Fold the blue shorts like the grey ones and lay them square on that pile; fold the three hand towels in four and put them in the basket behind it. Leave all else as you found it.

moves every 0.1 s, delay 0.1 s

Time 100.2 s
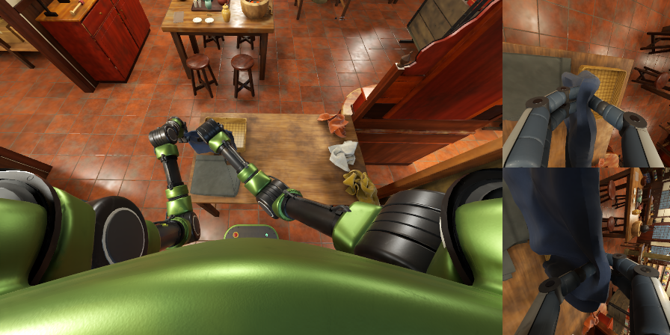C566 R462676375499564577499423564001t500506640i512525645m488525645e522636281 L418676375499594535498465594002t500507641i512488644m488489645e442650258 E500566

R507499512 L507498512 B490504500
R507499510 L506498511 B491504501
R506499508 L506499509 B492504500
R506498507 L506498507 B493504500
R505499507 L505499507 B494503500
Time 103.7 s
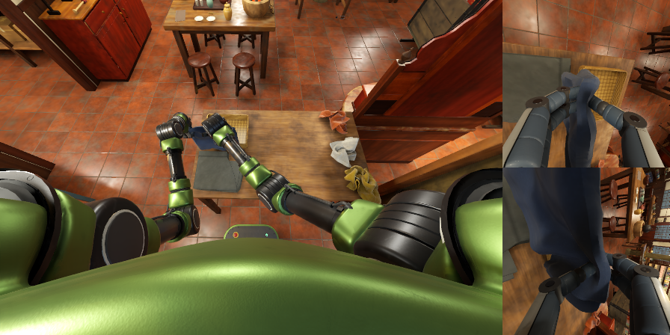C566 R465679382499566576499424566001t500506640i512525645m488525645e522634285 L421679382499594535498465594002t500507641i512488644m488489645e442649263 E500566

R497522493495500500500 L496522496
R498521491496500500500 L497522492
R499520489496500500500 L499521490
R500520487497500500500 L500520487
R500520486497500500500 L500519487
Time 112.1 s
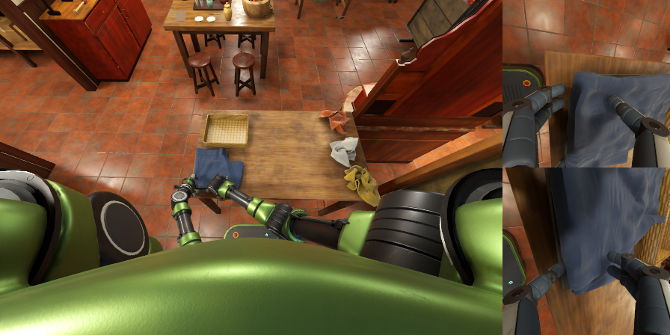C566 R463734324499583555499445583061t500460645i512539646m488539646e530645263 L419735324500595531500469595060t500539645i512462647m488462647e458648224 E500566

R503486485 L501488486492500500500
R504485486497500500500 L500487488492500500500
R505484487 L500486490493500500500
R507483489498501500500 L500484493493500501500
R509483493 L500483496494501501500
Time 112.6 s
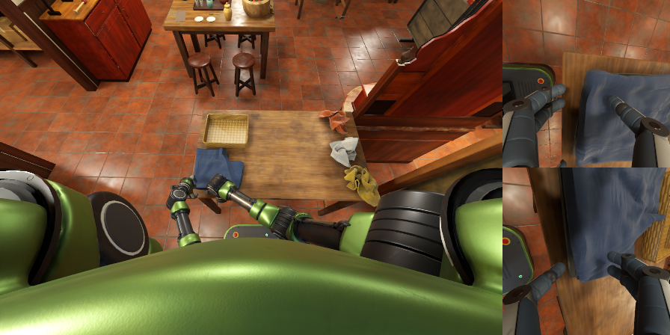C566 R464727318499586551500449586061t500460645i512539646m488539646e534647260 L419730319500598520500480598060t500539645i512462647m488462647e460647221 E500566

R511483496499502501500 L500483499495501500500
R512483500 L500484501496501500500
R513483501500503501500 L499484503497501500500
R513484502500503501500 L499484504497501500500
R512484503500503501500 L499484504497501500500
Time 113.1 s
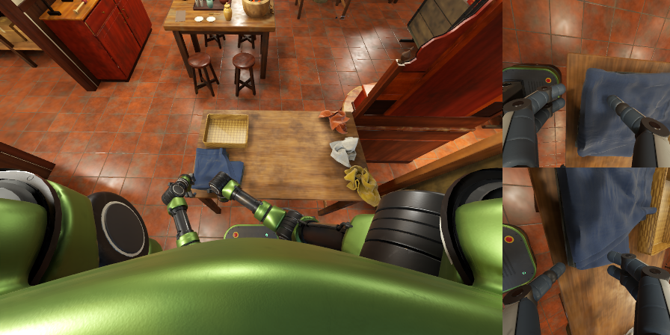C566 R468721318500586550502450586061t500460645i512539646m488539646e539649257 L419724320500599514501486599060t500539645i512462647m488462647e459647221 E500566

R513484503500502501500 L500483505497501500500
R512484504500502502500 L500484505
R513484503500502502500 L500484505497501501500
R512485503500503501500 L500486504
R510487502 L500488503498501500500
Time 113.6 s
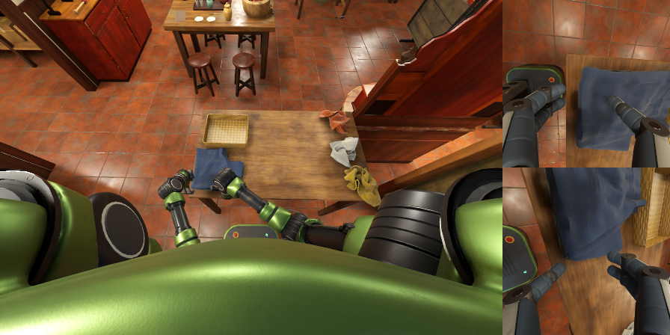C566 R473715320499587550506450587061t500460645i512539646m488539646e543650255 L418717322500599510503490599060t500539645i512462647m488462647e458648223 E500566

R507491501 L500491502
hold
hold
R502499499500500501500
hold
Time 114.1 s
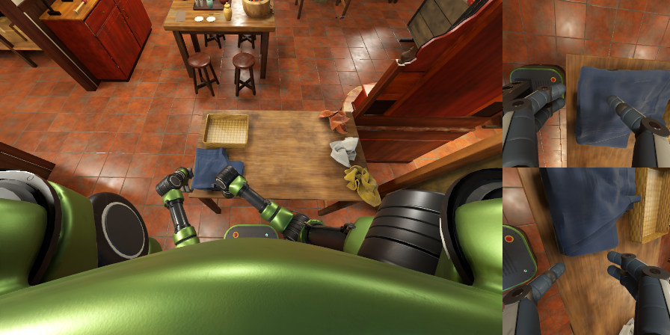C566 R475712320500587550508450586061t500460645i512539646m488539646e545650255 L418715323500600509503491600060t500539645i512462647m488462647e457648224 E500566

hold
R507497506500504501500 L502499502500501501500t500496500i500504500m500504500
R514495513500508502500 L502500506501502501500t500495500i500505500m500505500
R525491524500515504500 L503500509502503501500i500505500m500505500
R534488532500519505500 L503500511502503501500t500495500i500505500m500505500
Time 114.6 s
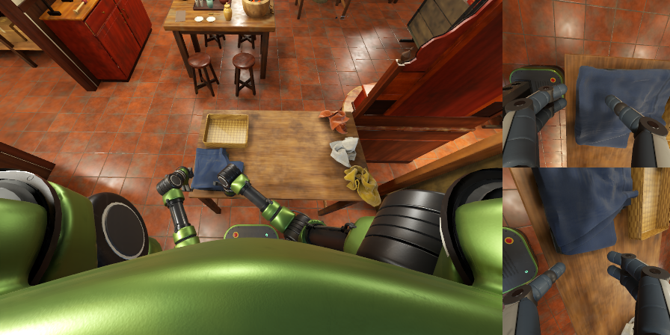C566 R478711323501587550513451586061t500460645i512539646m488539646e545650255 L418715324500600510505490599054t500536645i512465647m488465647e456648225 E500566

R541486536499522506500 L504500513503503501500t500495500i500505500m500505500
R545485536499523506500 L504500516503504501500t500495500i500505500m500505500
R547485534499524506500 L505500518504505501500t500495500i500505500m500505500
R548484532500524506500 L505501519504505501500t500495500i500505500m500505500
R549484530500524506500 L506501520504506501500t500495500i500505500m500505500
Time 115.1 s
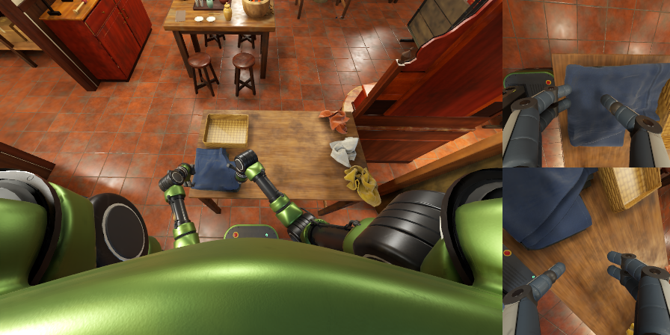C566 R495706337509588547543455578061t500460645i512539646m488539646e548650255 L419715330499599513510487599041t500529645i512472647m488471647e454649227 E500566

R551484528501523506500 L506501522505506501500t500495500i500505500m500505500
R553484525501523506500 L506501522505506501500t500495500i500505500m500505500
R554484523501523506500 L505501522505506501500t500496500i500505500m500505500
R555483520501524506500 L505501521504506501500t500496500i500505500m500505500
R557483518501524506500 L506501521504506502500t500496500i500505500m500505500
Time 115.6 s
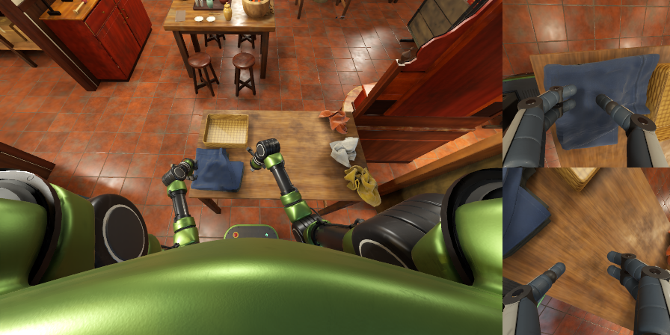C566 R516699349515589543570460559061t500460645i512539646m488539646e552651255 L421716340499598520519481596027t500522645i512479647m488478647e451650232 E500566

R558483516501524506500 L506501521505505502500t500496500i500505500m500505500
R558483513501523506500 L506502521505505502500t500496500i500505500m500505500
R559483510501523506500 L506502521505506501500t500496500i500505500m500505500
R560483506502523506500 L506502522505506501500t500496500i500505500m500505500
R560483503502524506500 L506503521504506501500t500496500i500505500m500505500
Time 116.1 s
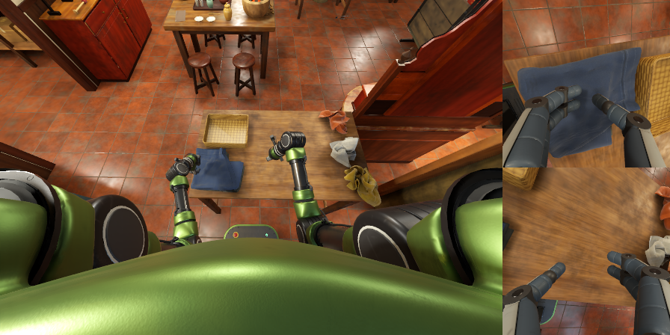C566 R540693355520591537589467531061t500460645i512539646m488539646e555651255 L424717349499597526527475593014t500517645i512485647m488485647e448651237 E500566

R560484500502524506500 L505503521504506501500t500496500i500505500m500505500
R560487496501523506500 L506504521504505501500t500496500i500505500m500505500
R560491492500523506500 L506504521504505501500t500496500i500505500m500505500
R559494487499523507500 L507505520503504501500t500496500i500505500m500505500
R558495485499524507500 L506505521503504502500t500496500i500505500m500505500
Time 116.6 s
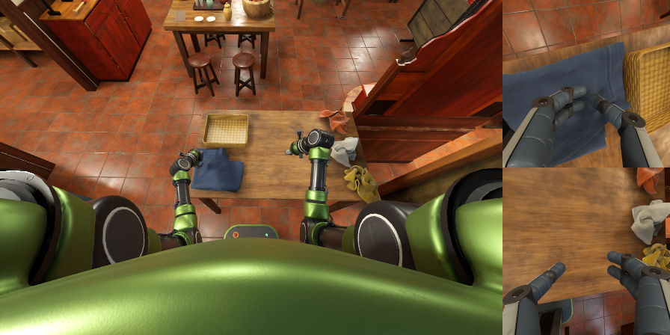C566 R565687354523592531597476500061t500460645i512539646m488539646e557651253 L426719358499595531534471589002t500511645i512492647m488492647e446651244 E500566

R557494482500524507500 L506506520503504502500t500496500i500503500
R556494480500523506500 L507507520503504502500t500498499i500503499m500503499
R554494477500523506500 L507507519503504501500t500488494i500511495m500511495
R553494475500523507500 L507507520503504501500t500477486i500519489m500519489
R551494473501523507500 L507507520503504501500t500470480i500524485m500525485
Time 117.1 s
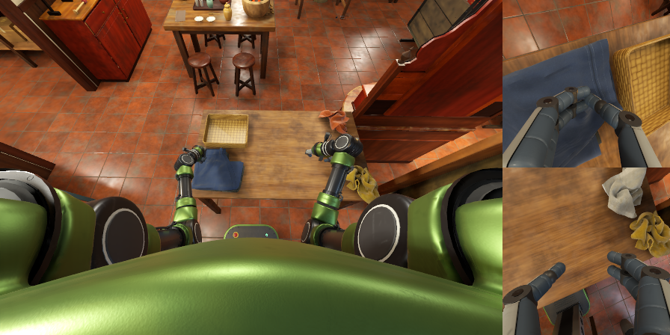C566 R590685346522595522593487464061t500460645i512539646m488539646e559651251 L429722368499594535541468586000t500504643i512499645m488499645e443651253 E500566

R550494471501523507500 L507508520504503501500t500477486i500519489m500519489
R548494468501523507500 L506508519503503501500t500486492i500512494m500512494
R547493466501523507500 L506508519503504502500t500494496i500506497m500506497
R545493464502524507500 L506507518503504502500t500500499i500501500m500501500
R543493463502523506500 L506507517t500506502i500497501m500496501
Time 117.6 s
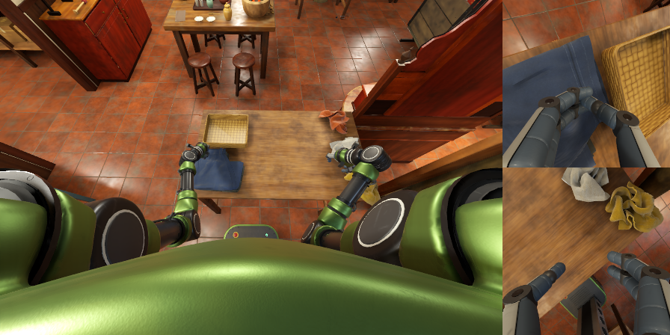C566 R608683334518597517579496439061t500460645i512539646m488539646e559651249 L431725376499592539545466582000t500501642i512500645m488501644e442650259 E500566

R541493461502523506500 L505506514502503501500t500506502i500496501m500496501
R538492460502522506500 L504505511502502501500m500496501
R532493464502520506500 L504504510502502501500i500497501
R524494471502516505500 L503504508502502500500
R514497482 L502502506
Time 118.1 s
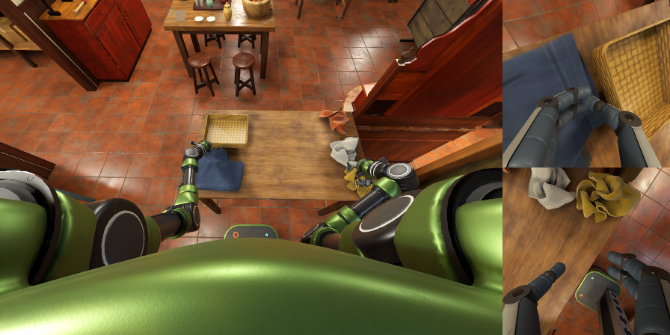C566 R625680318514598516554506416061t500460645i512539646m488539646e559651247 L433728382499591542549464579000t500503642i512498645m488498645e441648267 E500566

Lt500505501i500497501m500497501
hold
Lm500496501
Lt500505502m500496502
Lt500505502i500496502
R500499498 Li500497501
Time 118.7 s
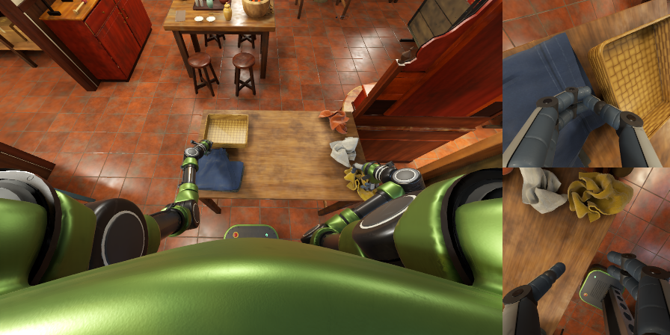C566 R626680316513598515551507414061t500460645i512539646m488539646e559651247 L434728383500591542549463579000t500505642i512497645m488497645e441648268 E500566

Lt500496498i500503498m500504498
L499500499t500483491i500514493m500514493
Lt500473482i500523486m500523486
Lt500476485i500520488m500520488
Lt500486492i500513493m500513493
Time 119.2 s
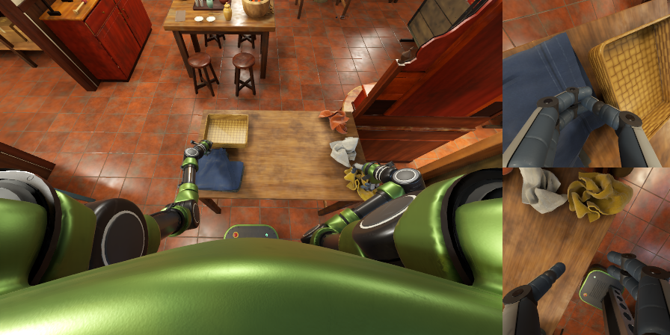C566 R627680316513598515551507414061t500460645i512539646m488539646e559651247 L433728383500591542549463579000t500500639i512501643m488501644e441648268 E500566

Lt500493497i500507497m500507497
Lt500499500i500502500m500502499
Lt500504502i500498501m500498501
L500501499t500508503i500495502m500495502
L501503500500500501500
L503508501500501501500
L505512502500502501500
L507515503t500496499i500504499m500504499
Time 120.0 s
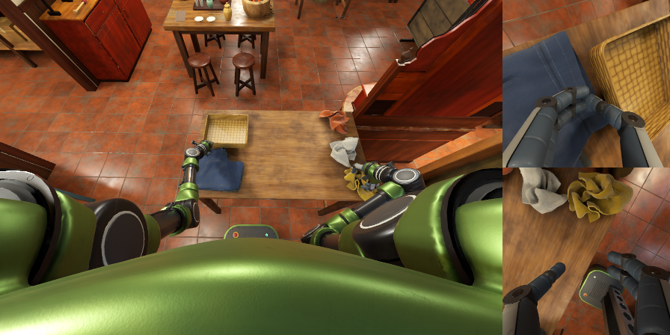C566 R627680316513598515551507414061t500460645i512539646m488539646e559651247 L434731383499591542550464579000t500508643i512495646m488495646e441648270 E500566

L507516504500502501500t500483491i500514493m500514493
L510514503500502501500t500503502i500498501m500498501
L513510502
L517506500500502500500t500506504i500497502m500497502
L519503499500502500500t500502502i500503501m500503501
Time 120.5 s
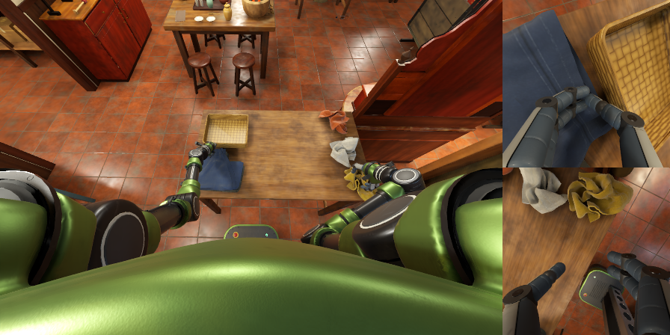C566 R627680316513598515551506414061t500460645i512539646m488539646e559651247 L438736385499591542553465577000t500508644i512495646m488495647e441646274 E500566

L519501499m500504500
L519500499500501501500t500498501
L519500499500501501500t500497500
L520500499500502501500
L520500499t500495500i500502499m500502499
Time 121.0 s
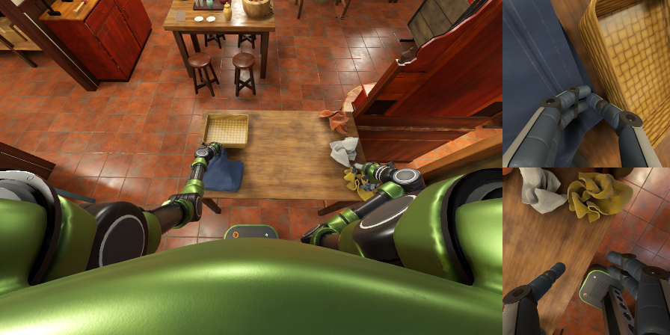C566 R627680316513598515551507414061t500460645i512539646m488539646e559651247 L446737385499591542555465576000t500508645i512498648m488498647e443646275 E500566

L520500499t500495500
L519500499501501500500t500495500
L519499498501501500500t500495498i500505498m500505498
L517496496500502500500t500483490i500515492m500515492
L513491494499501500500t500472481i500524486m500524486
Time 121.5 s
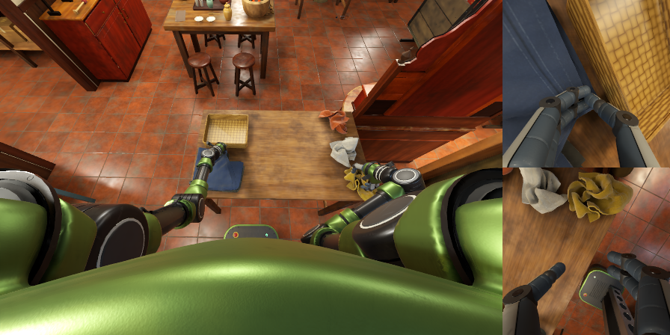C566 R627680316513598515551506414061t500460645i512539646m488539646e559651247 L454737385499591542556465575000t500506646i512498648m488498647e445646275 E500566

L509487491t500469477i500527482m500527483
L506484489499500500500t500471479
L504483489499500500500t500475482i500522486m500522486
L503482489498500500500t500481486
L503483489t500484488i500514491m500514491
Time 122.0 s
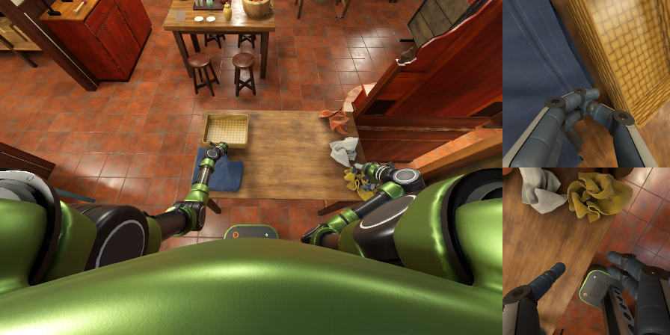C566 R626680316513598515551507414061t500460645i512539646m488539646e559651247 L458732381499591541557467575000t500493638i512510641m488510641e446648268 E500566

L503483489498500500500i500514491
L503484488t500512507i500486506m500486506
L502483489498500500500
L502484489
L502486491
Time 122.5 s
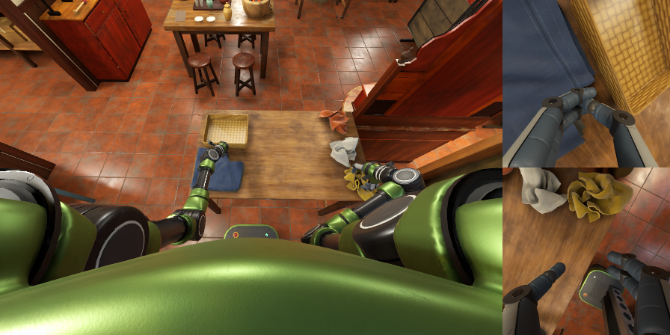C566 R626680316513598515551507414061t500460645i512539646m488539646e559651247 L459724377499592538557469576000t500495640i512505643m488505643e446650260 E500566

L501491493t500511504
Li500490504m500490504
Li500490505m500490505
Li500490505m500490505
hold
Lt500511504
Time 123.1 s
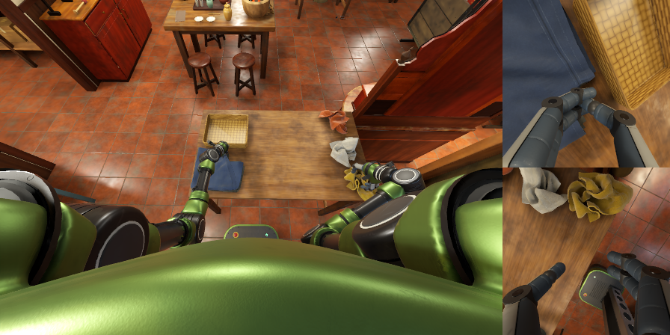C566 R626680316513598515551506414061t500460645i512539646m488539646e559651247 L459722375499593538557469576000t500495640i512505643m488505643e446650258 E500566

Li500489505m500489505
hold
L497497497499500500500t500513504i500487506m500487506
L492493493t500524505i500475507m500475507
L483486486498499501500t500537504i500466507m500466507
L473480477497498501500t500542504i500459507m500459507
L466474471496498501500
L461471467496498501500t500534504
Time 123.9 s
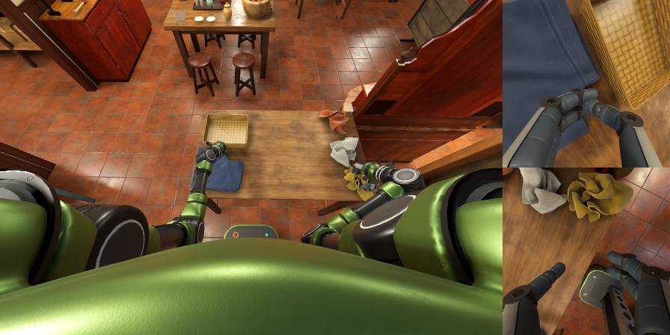C566 R626680316513598515551506414061t500460645i512539646m488539646e559651247 L455719371499593536556471577000t500508639i512499643m488499643e445651254 E500566

L460471466496498501500i500482500m500482500
L459472466496498501500t500505501i500490499m500490499
L459473466496498501500t500501501i500494499m500494499
L458473466496498501500i500498499m500498499
L458474466496497501500t500499501i500500499m500500499
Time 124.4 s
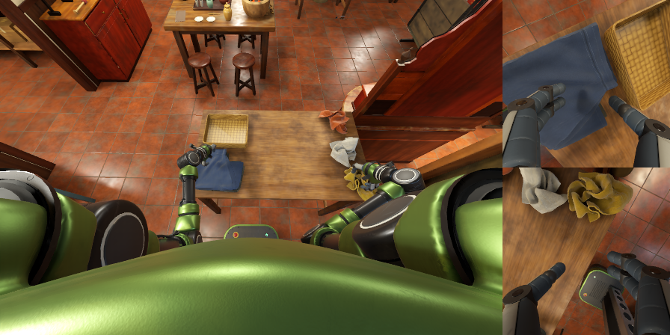C566 R627680316513598515551507414061t500460645i512539646m488539646e559651247 L439707358497595531555476580063t500541644i512461649m488461649e446651242 E500566

L457475466496498502500t500499501
L457477465496498502500t500499501
L456479465496498503500i500500499m500500499
L456480465496498502500
L455480466496498503500t500499500
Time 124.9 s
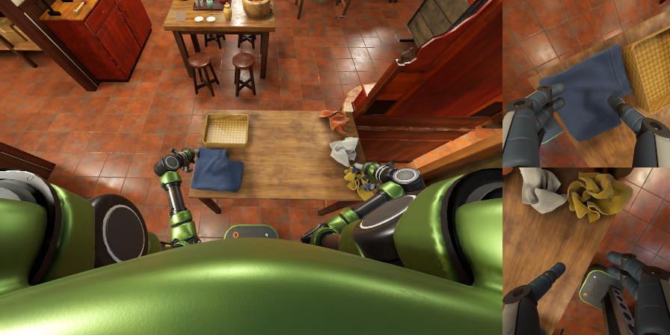C566 R627680317513598515551507414061t500460645i512539646m488539646e559651247 L422697344494596526553481583062t500540645i512461648m488461648e449651236 E500566

L455481465496498502500
L455482465496498503500i500501500m500501500
L455483465496499502500t500499501
L454482465496499503500
L457483467496499502500
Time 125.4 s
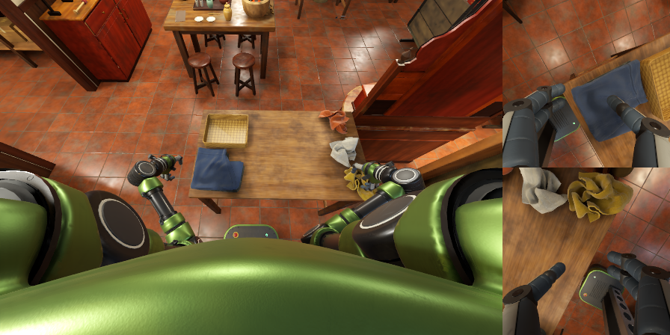C566 R627680317513598515551507414061t500460645i512539646m488539646e559651247 L403690330491597521551487585061t500539645i512462647m488462647e452651236 E500566

L464486472497499502500
L473490479498499501500
L484494487
hold
hold
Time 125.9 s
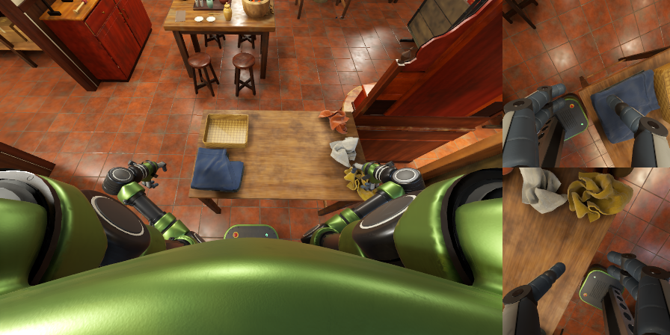C566 R627680317513598515551506414061t500460645i512539646m488539646e559651247 L389684319488598517550491586060t500539646i512462647m488462647e451651240 E500566

hold
hold
B503496500
B509489500
B516478500
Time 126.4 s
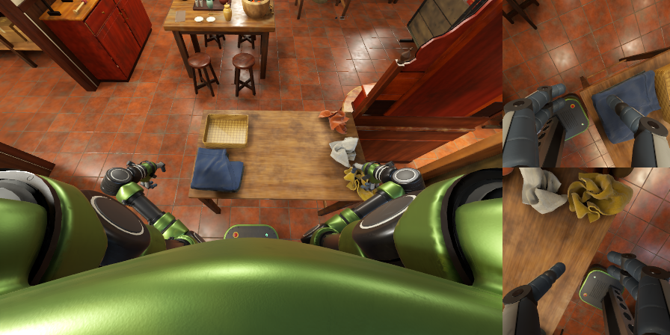C566 R627679317513598516551507414061t500460645i512539646m488539646e560651248 L389684319488598517550491586060t500539646i512462647m488462647e451651241 E500566

B523469500
B530460500
L506499503499500501500 B535454500
B538449500
B540447500
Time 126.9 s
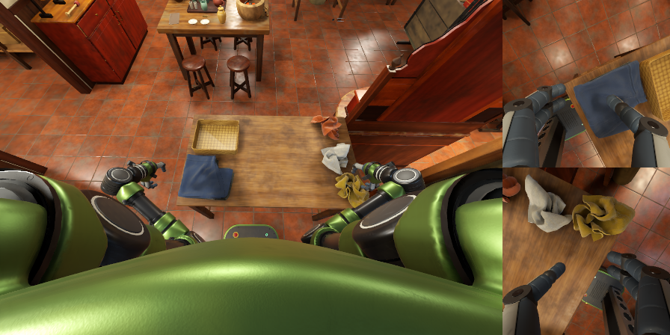C566 R627680317513598515551507414061t500460645i512539646m488539646e559651247 L389684319488598517550492586060t500539646i512462647m488462647e451651240 E500566

B541446500
B540447499
B538449499
B534454500
B529461500
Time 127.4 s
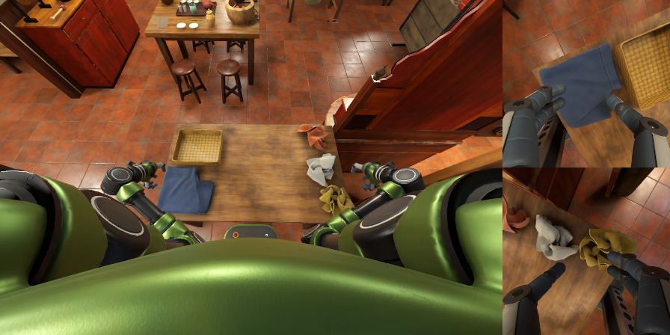C566 R626680316513598515551506414061t500460645i512539646m488539646e556651245 L389684319488598516550492586060t500539646i512462647m488462647e448651238 E500566

B523469500
B517478500
B509488500
hold
hold
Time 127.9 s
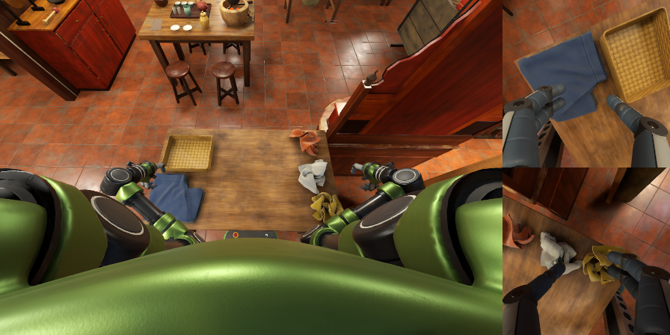C566 R625680316513598515551506414061t500460645i512539646m488539646e557651246 L388684318488598516550492586060t500539646i512462647m488462647e449651239 E500566

R498498498
hold
hold
hold
hold
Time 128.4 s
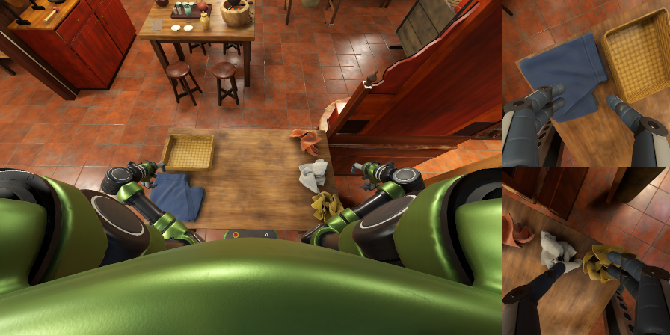C566 R627680317513598515551506414061t500460645i512539646m488539646e560651248 L389684319488598516550492586060t500539646i512462647m488462647e451651241 E500566

hold
hold
hold
R495504496500497500500t500508500i500492500m500492500
R491511493499494500500t500512500i500488500m500488500
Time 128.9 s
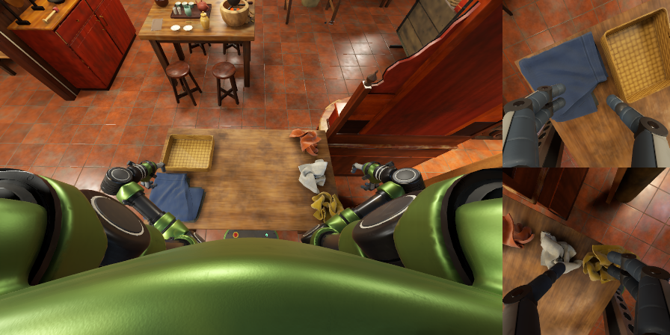C566 R627680317513598515551507414061t500461645i512538646m488538646e560651248 L389684319488598516550492586060t500539646i512462647m488462647e451651240 E500566

R484519488498489500500t500512500i500488500m500488500
R478525484497486499500t500503500i500498500m500498500
R475529482497484499500t500514496i500489498m500489498
R473531480497483499500t500503500i500498500m500498500
R473530480497483499500t500514496i500489497m500488497
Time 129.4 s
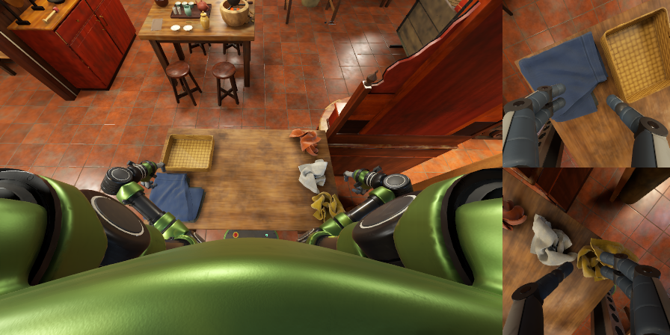C566 R619689311512598514565503424033t500476644i512526646m488526646e554651244 L389684319488598516550492586060t500539646i512462647m488462647e451651240 E500566

R473531480496482499500t500497502i500500501m500500501
R473531480496482499500
R474531480496482499500
R475531480496481500500
R476531479496481501500
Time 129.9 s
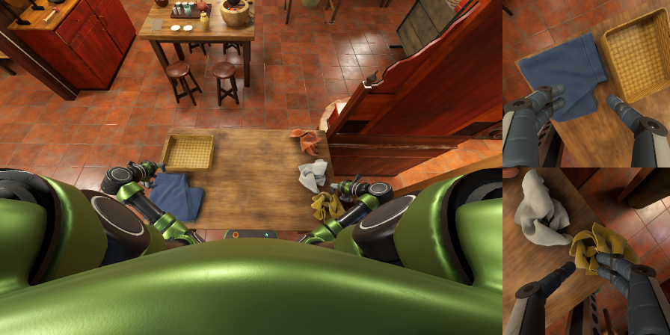C566 R607703303510599512584498445031t500475646i512523647m488523647e545650238 L389684319488598516550492586060t500539646i512462647m488462647e451651240 E500566

R477531479496480501500
R478530479495480502500
R480530479495480502500
R482529479495480503500
R484528480495480503500
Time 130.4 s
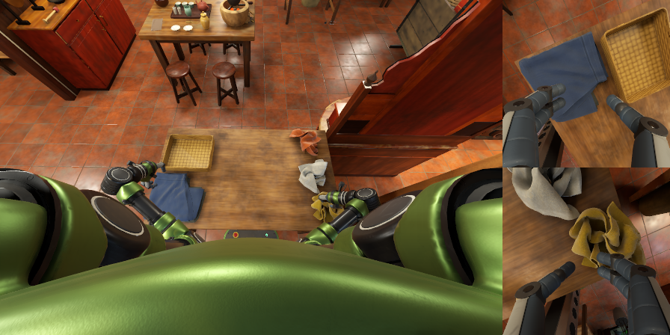C566 R598716294505600507596498471031t500475646i512523647m488524647e543650236 L389684319488598516550492586060t500539646i512462647m488462647e451651240 E500566

R485526481495480503500
R487524483495480502500
R489524485495480502500
R492529486496482501500
R495533488497484500500
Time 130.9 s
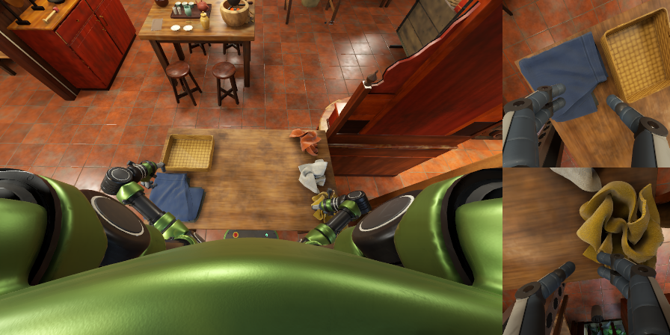C566 R593727288500600501600500499031t500475646i512524647m488524647e544650236 L389684319488598516550492586060t500539646i512462647m488462647e451651240 E500566

R499532491499487499500
R502527495500489498500
R503517497
hold
R502502499500499500500
